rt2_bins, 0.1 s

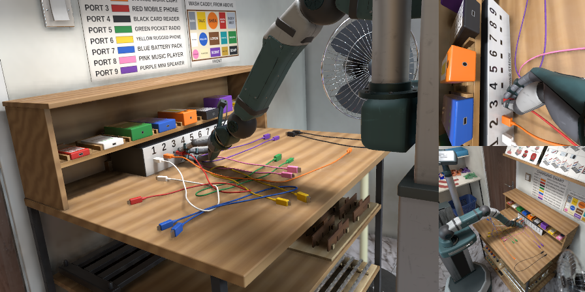R 104 787 825, -39 92 -9, 63 20 -75, 1, tips 15 38 124, 23 53 124, 5 55 125. Base. Camera -689 7 1117, 75 61 -25, 61 -79 -8

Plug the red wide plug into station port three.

0 127 129 128 128 129 127 253 129 129 128 128 127 127 128 129 129 128 128 128
